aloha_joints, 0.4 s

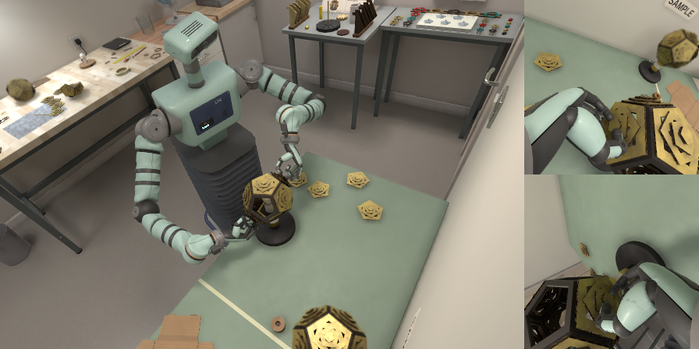R joints 39 44 -19 79 -76 79 -116, 551 -159 142, -3 90 43, 27 42 -86, 8, tips 15 24 91, 15 53 92, 5 38 56. L joints 65 38 -36 110 80 -88 154, 542 -9 217, 8 -91 -42, -77 -32 56, 8, tips 14 -24 90, 15 -53 91, 5 -36 57. Torso joints 218. Base. Camera 1068 -371 927, -60 33 -73, 62 77 -16
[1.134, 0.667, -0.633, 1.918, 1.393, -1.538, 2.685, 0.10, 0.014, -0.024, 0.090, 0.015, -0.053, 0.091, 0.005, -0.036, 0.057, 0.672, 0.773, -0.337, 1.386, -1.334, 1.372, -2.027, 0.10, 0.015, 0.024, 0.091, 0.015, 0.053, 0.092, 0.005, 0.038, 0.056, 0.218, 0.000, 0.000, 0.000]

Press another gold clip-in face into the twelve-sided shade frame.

[1.136, 0.634, -0.652, 1.902, 1.351, -1.526, 2.690, 0.05, 0.015, -0.026, 0.089, 0.015, -0.051, 0.090, 0.005, -0.036, 0.057, 0.679, 0.764, -0.342, 1.413, -1.342, 1.344, -1.987, 0.00, 0.015, 0.028, 0.090, 0.016, 0.049, 0.090, 0.005, 0.038, 0.056, 0.218, 0.000, 0.000, 0.000]
